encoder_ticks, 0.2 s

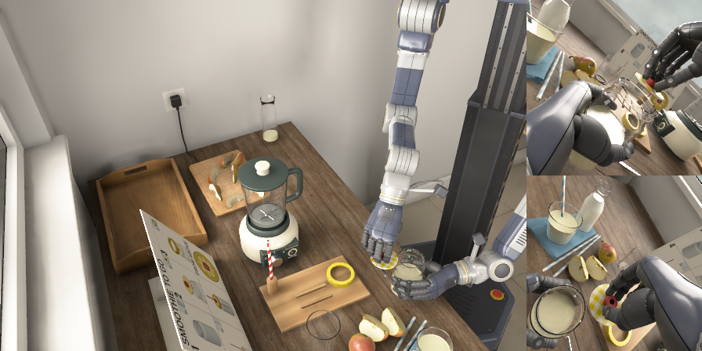R joints -7 15 -17 86 -6 -65 16, 517 -56 151, 0 0 -100, 99 17 0, 14, tips 15 32 124, 21 60 126, 4 61 125, -12 53 122, -27 55 109. L joints 9 12 -32 32 149 -49 -72, 475 -25 63, 13 -98 -16, -99 -12 -7, 56, tips 19 -11 124, 20 -83 124, 4 -82 125, -13 -85 122, -28 -91 109. Torso joints 719. Base. Camera 1275 222 1067, -58 -50 -64, -60 80 -7
1967,2217,1859,3031,1985,1313,2227,14,15,32,124,21,60,126,4,61,125,-12,53,122,-27,55,109,2150,2187,1682,2413,3743,1489,1223,56,19,-11,124,20,-83,124,4,-82,125,-13,-85,122,-28,-91,109,719,0,0,2048

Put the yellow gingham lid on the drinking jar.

1943,2197,1833,3084,2013,1286,2181,0,17,46,120,20,50,123,4,56,123,-12,54,122,-27,56,109,2152,2185,1681,2416,3740,1491,1224,42,19,-56,111,20,-60,122,4,-68,122,-12,-80,121,-27,-88,109,719,0,0,2048
